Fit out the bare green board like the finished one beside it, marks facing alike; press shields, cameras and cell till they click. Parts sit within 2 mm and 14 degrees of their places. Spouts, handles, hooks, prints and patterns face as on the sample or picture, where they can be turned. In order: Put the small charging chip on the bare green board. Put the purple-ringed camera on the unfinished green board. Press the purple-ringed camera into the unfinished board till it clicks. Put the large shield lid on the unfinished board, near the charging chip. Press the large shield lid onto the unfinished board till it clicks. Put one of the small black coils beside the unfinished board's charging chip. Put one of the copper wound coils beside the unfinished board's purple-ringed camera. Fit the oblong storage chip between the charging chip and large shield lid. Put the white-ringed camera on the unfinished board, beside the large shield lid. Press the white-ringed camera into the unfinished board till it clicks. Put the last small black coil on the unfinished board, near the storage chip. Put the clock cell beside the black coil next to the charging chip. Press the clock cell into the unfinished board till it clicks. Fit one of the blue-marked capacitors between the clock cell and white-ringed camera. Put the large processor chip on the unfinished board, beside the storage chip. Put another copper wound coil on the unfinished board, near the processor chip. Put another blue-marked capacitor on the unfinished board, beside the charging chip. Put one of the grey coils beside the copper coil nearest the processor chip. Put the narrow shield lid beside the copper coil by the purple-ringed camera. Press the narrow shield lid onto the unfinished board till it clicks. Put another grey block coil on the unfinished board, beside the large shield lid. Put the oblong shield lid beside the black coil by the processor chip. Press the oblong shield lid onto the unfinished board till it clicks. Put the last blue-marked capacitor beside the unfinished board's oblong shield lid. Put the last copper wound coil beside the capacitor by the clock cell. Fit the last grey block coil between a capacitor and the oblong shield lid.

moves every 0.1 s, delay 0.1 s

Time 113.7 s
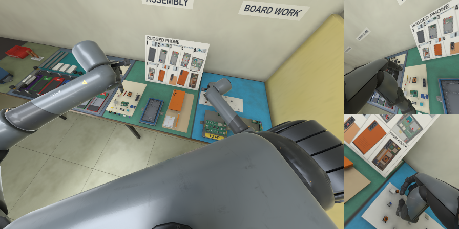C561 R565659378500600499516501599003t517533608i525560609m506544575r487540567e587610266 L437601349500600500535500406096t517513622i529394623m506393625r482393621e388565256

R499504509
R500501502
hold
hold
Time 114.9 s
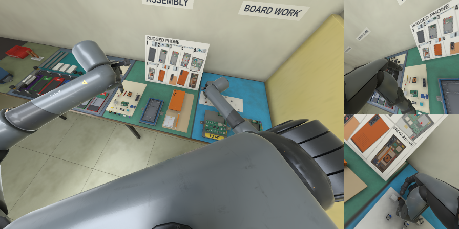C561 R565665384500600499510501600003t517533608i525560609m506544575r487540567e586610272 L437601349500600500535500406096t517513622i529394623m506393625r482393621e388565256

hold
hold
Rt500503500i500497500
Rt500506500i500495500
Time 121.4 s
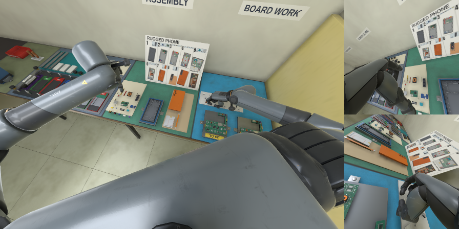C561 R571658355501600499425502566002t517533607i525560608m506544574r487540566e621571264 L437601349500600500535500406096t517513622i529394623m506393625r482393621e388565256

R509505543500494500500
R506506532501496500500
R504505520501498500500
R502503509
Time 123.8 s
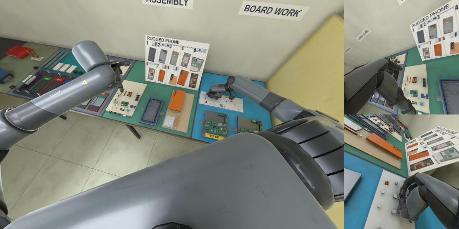C561 R574665374500600499419501558000t517537607i525555609m506544573r487540565e611582282 L437601349500600500535500406096t517513622i529394623m506393625r482393621e388565256

R500495500m500500497r500500497
R500491500m500500497r500500497
R500488498m500500497r500500497
R500486493
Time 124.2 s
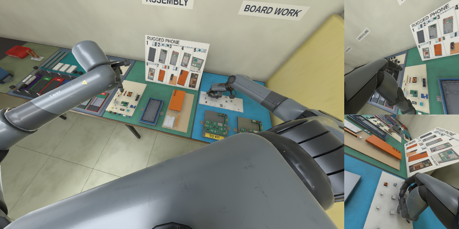C561 R574662374500600499419501558000t517537607i525555609m506544569r487540561e612581281 L437601349500600500535500406096t517513622i529394623m506393625r482393621e388565256

R498485484m500500497r500501497
R497488471500501500500
R495493458
R494497449500501500500m500501498r500501499
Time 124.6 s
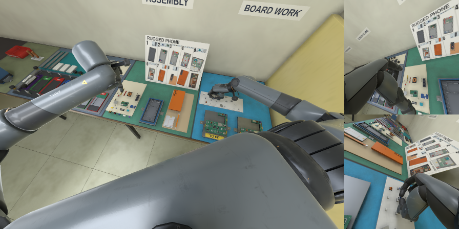C561 R573657364501600499419501559000t517537607i525555609m506544566r487541558e617575275 L437601349500600499535500406096t517513622i529394623m506393625r482393621e388565256

R494498445500502500500
R494499444
R494499444500501500500
R494500444
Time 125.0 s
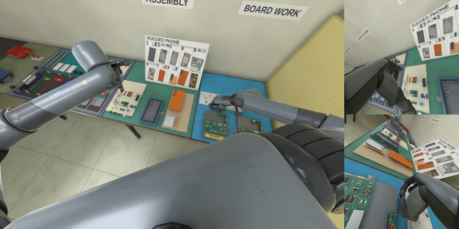C561 R571657340501600499420501560000t517537607i525555609m506545565r487542558e624564260 L437601349500600500535500406096t517513622i529394623m506393625r482393621e388565256

R494500445499502500500
R495501450
R496502455500501500500
R497504467
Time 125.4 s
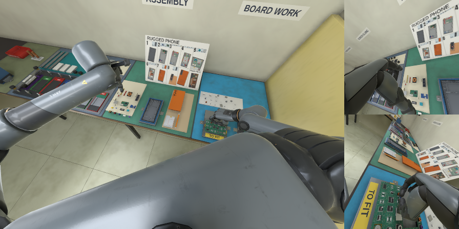C561 R568657317501600499421501562000t517537607i525555609m506545565r487542558e625559241 L437601349500600500535500406096t517513622i529394623m506393625r482393621e388565256

R498505479500501500500
R498503490
hold
hold
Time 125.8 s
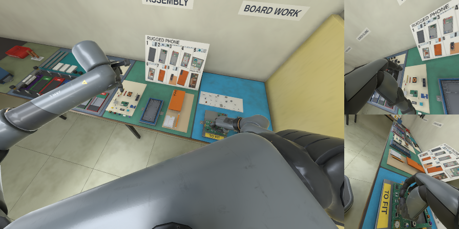C561 R567658309500600499422501563000t517537607i525555609m506545565r487542558e623559231 L437601349500600500535500406096t517513622i529394623m506393625r482393621e388565256

R501503501
R501505500
R500506500
R500506500
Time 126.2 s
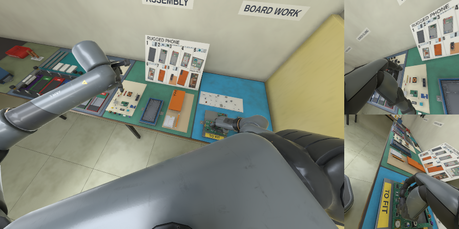C561 R567660309500600499422501563000t517537607i525555609m506545565r487542558e623559232 L437601349500600500535500406096t517513622i529394623m506393625r482393621e388565256

R500505500
R500504500
R500503500
R500502500t500503499r500501500
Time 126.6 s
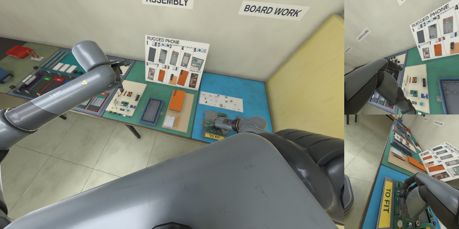C561 R567662309501600499422501563000t517537607i525555609m506545565r487542558e622561232 L437601349500600500535500406096t517513622i529394623m506393625r482393621e388565256

Rt500501500i500499500r500501500
Rt500499500i500501500r500499500
Rt500498500i500502500r500499500
Rt500497500i500503500
Rt500496500i500504500m500500502r500500501
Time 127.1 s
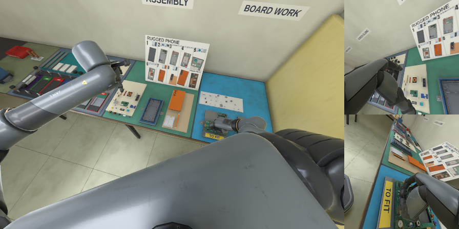C561 R567662309501600499422501563000t517536607i525556609m506545565r487541558e622561232 L437601349500600500535500406096t517513622i529394623m506393625r482393621e388565256

Rm500499505r500499505
Ri500502500m500500506
Ri500501500m500500506r500499506
Rm500500505r500500505
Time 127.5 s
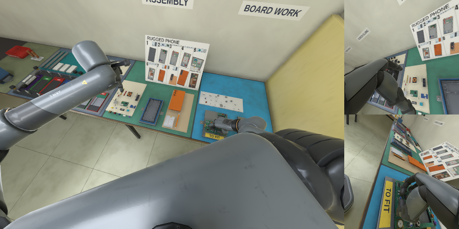C561 R567662309500600499422501563003t517533607i525560609m506544570r487540562e622561232 L437601349500600500535500406096t517513622i529394623m506393625r482393621e388565256

Rm500499504
Rr500500502
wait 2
R500498500
R500496500501499501500
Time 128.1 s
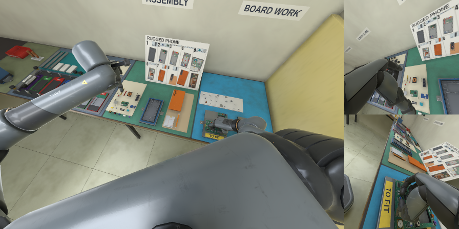C561 R567662309500600499422501563003t517532607i525560609m506543574r487540566e622561232 L437601349500600500535500406096t517513622i529394623m506393625r482393621e388565256

R500493499
R501492501501501500500
R504493507500505500500
R508494514500510500500
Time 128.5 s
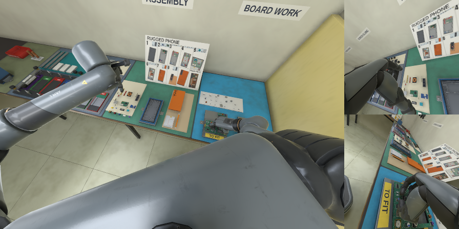C561 R567660309500600500422500563003t517532607i525560609m506543574r487540566e623559232 L437601349500600500535500406096t517513622i529394623m506393625r482393621e388565256

R515496526500518499500
R521499535500526500500
R525500542500532500500
R527500546500535500500
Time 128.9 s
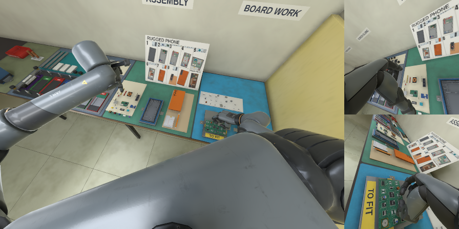C561 R573658320500600500441500581003t517532607i525560609m506543574r487540566e617571225 L437601349500600500535500406096t517513622i529394623m506393625r482393621e388565256

R527501548500536500500
R528501549500537499500
R528501550500537499500
R527502549500536499500
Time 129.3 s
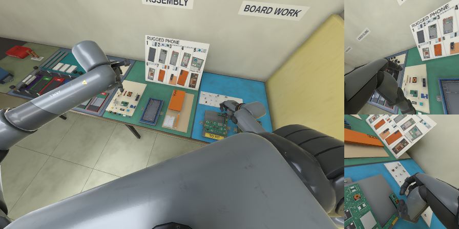C561 R584658341499600500491500600003t517532607i525560609m506543574r487540566e602596228 L437601349500600500535500406096t517513622i529394623m506393625r482393621e388565256

R524504545500534499500
R521506540500530499500
R515507529500522499500
R510505519500514499500
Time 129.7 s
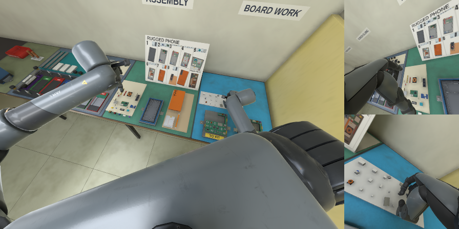C561 R595660361499600499540501591003t517532607i525560609m506543574r487540566e588611247 L437601349500600500535500406096t517513622i529394623m506393625r482393621e388565256

R505503509501507499500
hold
hold
hold
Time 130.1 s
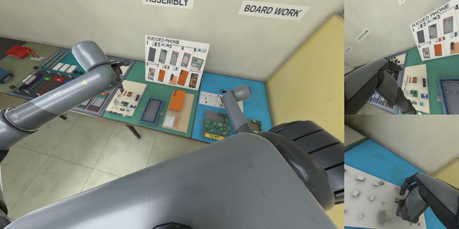C561 R597661366499600500552500585003t517532607i525560609m506543574r487540566e584613253 L437601349500600500535500406096t517513622i529394623m506393625r482393621e388565256

R500503500500499500500
R500506500
R501508500500499500500
R500508500500499500500
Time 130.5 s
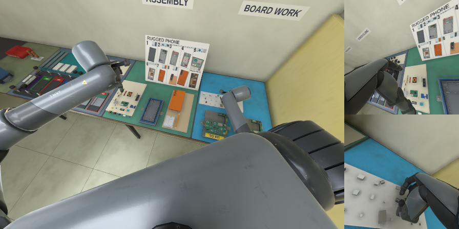C561 R597662366500600500551500586003t517532607i525560609m506543574r487540566e584613253 L437601349500600500535500406096t517513622i529394623m506393625r482393621e388565256

R500507500
R500505500
R500504500
hold
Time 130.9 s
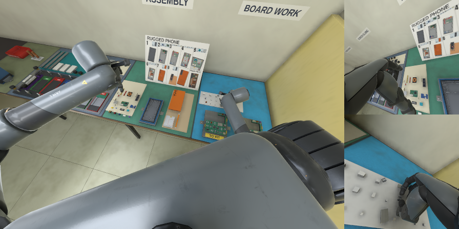C561 R598665366500600500551500586003t517532607i525560609m506543574r487540566e584613253 L437601349500600500535500406096t517513622i529394623m506393625r482393621e388565256

R500501500
Rt500503500i500497500
Rt500505500i499495500
hold
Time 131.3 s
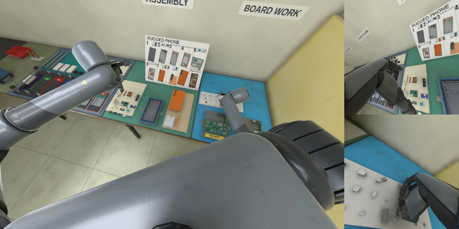C561 R598666366500600500551500586001t517534607i525559609m506543574r487540566e584613253 L437601349500600500535500406096t517513622i529394623m506393625r482393621e388565256

Rt500504500i499495500
R500500499t501499499i500499499
Rt501502498i500497497m500500499r500500499
Rt501503498i500496497m500500497r500500497
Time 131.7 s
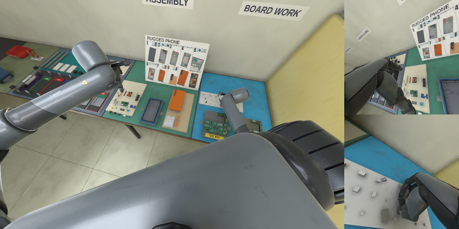C561 R598666366500600500551500586000t517535608i525556609m506543574r487540566e584613253 L437601349500600500535500406096t517513622i529394623m506393625r482393621e388565256

R500498500t501504498
R500494500m500500497r500500497
R500491500m500500497r500500497
R499488499m500500497
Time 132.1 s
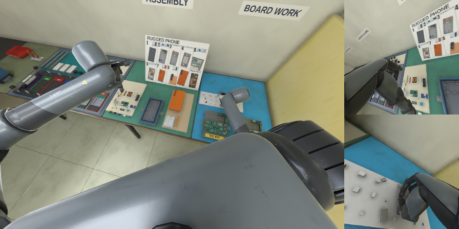C561 R597664366499600500551500586000t517535607i525556609m506543571r487540563e584613253 L437601349500600500535500406096t517513622i529394623m506393625r482393621e388565256

R496486496m500500497r500500497e505497495
R490485490500499500500
R482488481500498500500m500500497r500500497
R475492473500498500500
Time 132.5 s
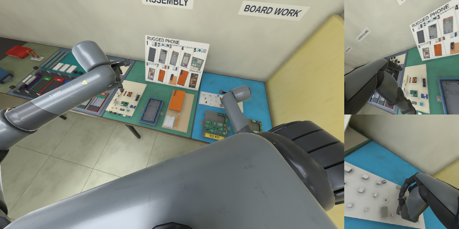C561 R594659363500600500550500587000t517535607i525556609m506543568r487540560e585612250 L437601349500600500535500406096t517513622i529394623m506393625r482393621e388565256

R469496468500497500500
R466499466500497500500m500501498r500501499
R465500465499497500500
R466500465499497500500e490494467
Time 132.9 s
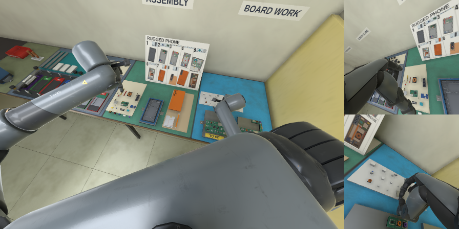C561 R580657348500600500546500589000t517535607i525556609m506544565r487541558e581612237 L437601349500600500535500406096t517513622i529394623m506393625r482393621e388566256

R466500465500497500500r500502499e493491467
R466500466500497501500e504487471
R467501468499497501500e505487475
R471502471499497500500e498489478
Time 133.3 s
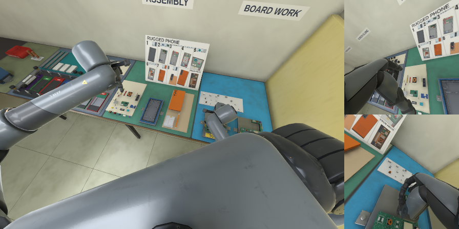C561 R565657333500600500542500591000t517535607i525556609m506544564r486543557e578608223 L437601349500600500535500406096t517513622i529394623m506393625r482393621e388565256

R479503479e496492483
R487504487500499501500e503494492
R494503494500499501500e506497498
Re503499500
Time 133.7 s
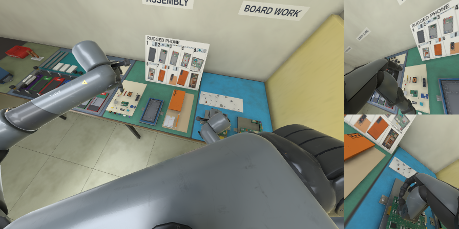C561 R557659324500600500540500592000t517535607i525556609m506544564r486543557e578604216 L438601349500600500535500406096t517513622i529394623m506393625r482393621e388565256

R500500500
hold
R500500500
R501502500
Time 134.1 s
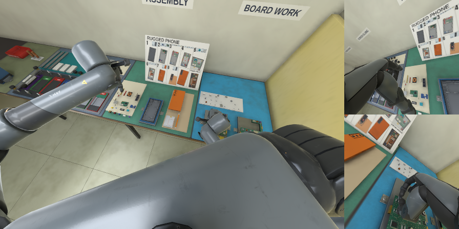C561 R557659324499600500539500592000t517535607i525556609m506544564r486543557e579604216 L437601349500600500535500406096t517513622i529394623m506393625r482393621e388565256

R502504500
R501506500
R501507500
R500505500
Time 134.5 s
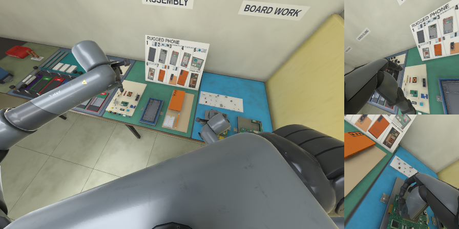C561 R557661324499600500539500592000t517535607i525556609m506544564r486543557e579604216 L437601349500600500535500406096t517513622i529394623m506393625r482393621e388565256

R500503500
R500503500
Rt500503499i500497499
R500501500t500501500i500499500
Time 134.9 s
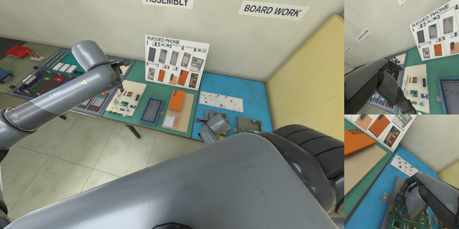C561 R558662324499600500539500592000t517535607i525556609m506544564r486543557e579604216 L437601349500600500535500406096t517513622i529394623m506393625r482393621e388565256

Rt500499500i500501500
Rt500498500i500502500
Rt500497500i500503500
Rt500498500i500504500m500499504r500499504
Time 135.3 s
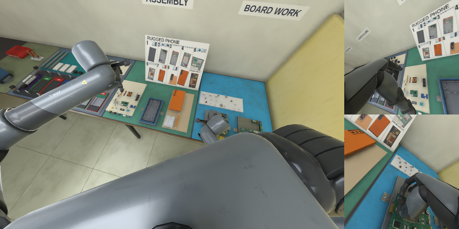C561 R558662324499600500539500592000t517534607i525557609m506544564r486543557e579604216 L437601349500600500535500406096t517513622i529394623m506393625r482393621e388565256

Rm500499507r500499505
Rm500499507r500499505
Rm500500506r500499505
Rm500501504r500499505
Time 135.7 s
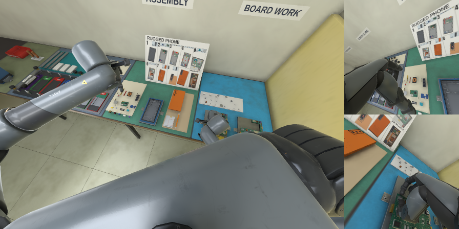C561 R558663324499600500539500592003t517532607i525560609m506543571r487542562e579604216 L437601349500600500535500406096t517513622i529394623m506393625r482393621e388565256

Rr500499504
hold
Rm500500501
hold
R500498500500500499500
R500496500
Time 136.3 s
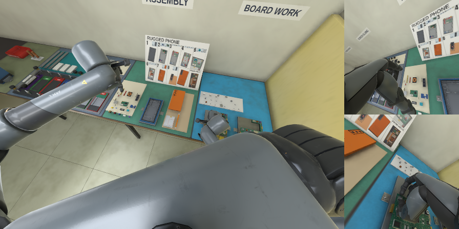C561 R558663324499600500539500592003t517532607i525560609m506544575r487541566e579604216 L437601349500600500535500406096t517513622i529394623m506393625r482393621e388565256

R500493500500501500500
R501492500
R505492505
R510493513
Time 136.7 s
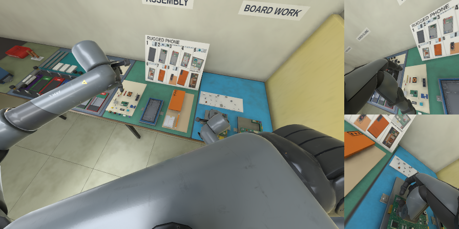C561 R558660324500600500540500592003t517532607i525560609m506544575r487541566e578604216 L437601349500600500535500406096t517513622i529394623m506393625r482393621e388565256

R518496523
R527499533
R532500539e517507534
R535500543
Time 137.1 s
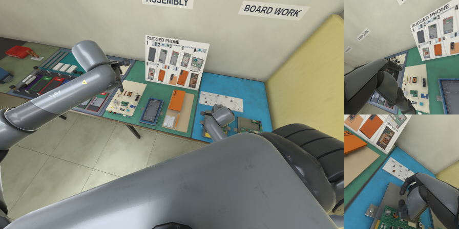C561 R566658334500600500540500592003t517532607i525560609m506544575r487541566e582607224 L437601349500600500535500406096t517513622i529394623m506393625r482393621e388565256

R536500544
R536500544500499500500
R536500544
R536501544
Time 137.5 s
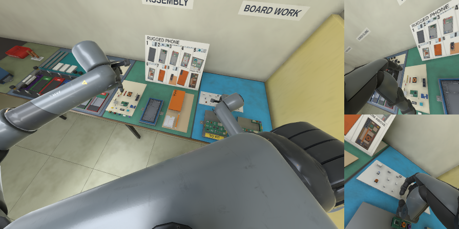C561 R581658353500600499540501592003t517532607i525560609m506544575r487541566e589609241 L437601349500600500535500406096t517513622i529394623m506393625r482393621e388565256

R533503540
R529505535
R521506526
R513506516
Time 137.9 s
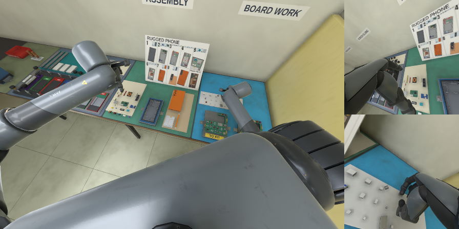C561 R596659371500600499540501592003t517532607i525560609m506544575r487541566e592608258 L437601349500600500535500406096t517513622i529394623m506393625r482393621e388565256

R506504507
hold
hold
hold
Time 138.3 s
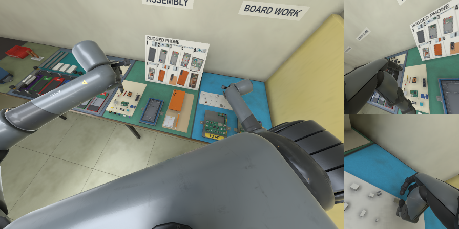C561 R600661376500600499540500592003t517532607i525560609m506544575r487541566e593608262 L437601349500600500535500406096t517513622i529394623m506393625r482393621e388565256

hold
hold
R500503500500501500500
R500506499500501501500
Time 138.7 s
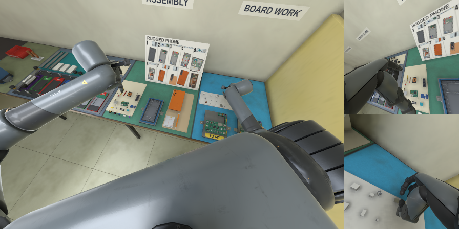C561 R600661376500600500540500592003t517532607i525560609m506544575r487541566e592608262 L437601349500600500535500406096t517513622i529394623m506393625r482393621e388565256

R500509499
R500509500
R500508500
R500506500
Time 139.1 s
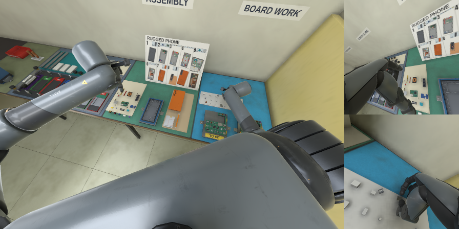C561 R599665376499600500541501591003t517532607i525560609m506544575r487541566e591608262 L437601349500600500535500406096t517513622i529394623m506393625r482393621e388565256

R500504500
R500502500t500503500i500497500
Rt500505500i499495500e502499500
hold
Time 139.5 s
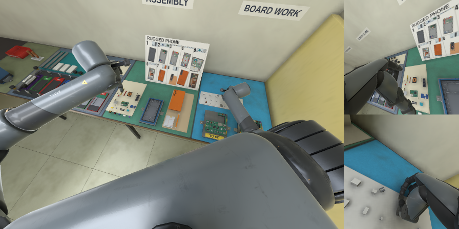C561 R600666376499600500541501591001t517534607i525559609m506544575r487541566e591609262 L437601349500600500535500406096t517513622i529394623m506393625r482393621e388565256

Rt500499500
Rt501501499i500498498m500500499
Rt501503498i500496497m500500497r500500497
Ri500497498
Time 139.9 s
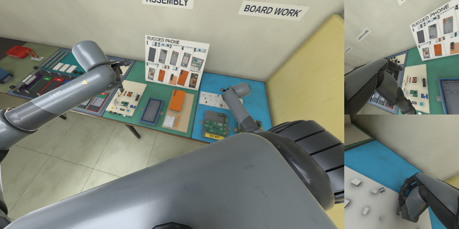C561 R600666376499600500541501591000t517534607i525557609m506544574r487541566e591608262 L437601349500600500535500406096t517513622i529394623m506393625r482393621e388565256

R500498500t501505498i500496498m500500497
R500494500m500500497r500500497
R500491500m500500497
R500489499m500500497r500500497
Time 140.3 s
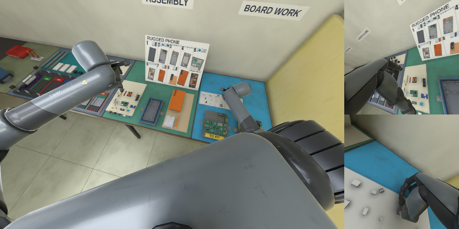C561 R599665376499600500541501591000t517535607i525557609m506544570r487541562e592608262 L437601349500600500535500406096t517513622i529394623m506393625r482393621e388565256

R497486493
R492485485m500500497r500500497
R485488473
R479492462
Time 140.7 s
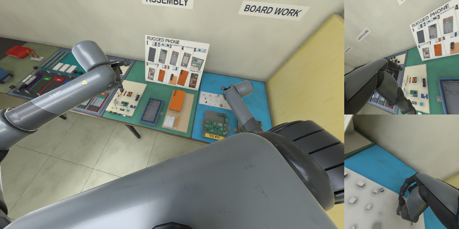C561 R597659371499600500541500591000t517535607i525557609m506544567r487541559e593608258 L437601349500600499535500406096t517513622i529394623m506393625r482393621e388565256

R475496454m500501498r500501499e496499456
R472498450e494497453
R473500452500500500500
R477502458
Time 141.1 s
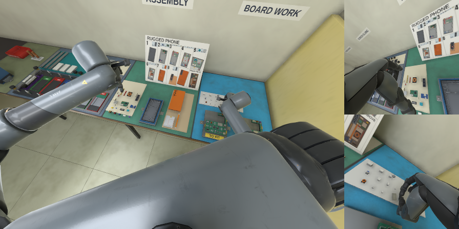C561 R586657351499600500540500591000t517535607i525557609m506545565r487542558e591608240 L437601349500600500535500406096t517513622i529394623m506393625r482393621e388565256

R483504469
R489504481499499500500
R495503491
hold
